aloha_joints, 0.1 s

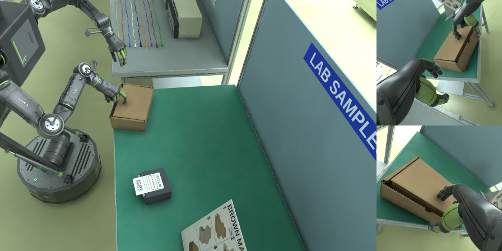R joints 51 21 -72 113 12 -96 75, 468 -21 91, 13 -1 -99, 99 -3 13, 70, tips 14 5 125, 24 90 126, 6 89 125, -10 42 62, -22 40 57. L joints 42 75 -54 125 68 -40 9, 431 224 142, 16 -13 -98, -75 63 -20, 52, tips 15 -13 124, 24 -80 125, 6 -80 125, -10 -41 66, -21 -39 59. Torso joints 435. Base. Camera 795 -986 1117, 3 64 -77, 99 6 10
[0.734, 1.313, -0.934, 2.175, 1.185, -0.690, 0.161, 0.54, 0.015, -0.013, 0.124, 0.024, -0.080, 0.125, 0.006, -0.080, 0.125, -0.010, -0.041, 0.066, -0.021, -0.039, 0.059, 0.890, 0.362, -1.255, 1.970, 0.210, -1.676, 1.304, 0.72, 0.014, 0.005, 0.125, 0.024, 0.090, 0.126, 0.006, 0.089, 0.125, -0.010, 0.042, 0.062, -0.022, 0.040, 0.057, 0.435, 0.000, 0.000, 0.000]

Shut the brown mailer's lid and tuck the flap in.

[0.735, 1.312, -0.934, 2.174, 1.185, -0.691, 0.161, 0.54, 0.015, -0.013, 0.124, 0.024, -0.080, 0.125, 0.006, -0.080, 0.125, -0.010, -0.041, 0.065, -0.021, -0.039, 0.059, 0.879, 0.364, -1.243, 1.954, 0.242, -1.666, 1.295, 0.74, 0.015, 0.005, 0.125, 0.024, 0.088, 0.126, 0.007, 0.092, 0.125, -0.010, 0.042, 0.063, -0.021, 0.039, 0.058, 0.435, 0.000, 0.000, 0.000]
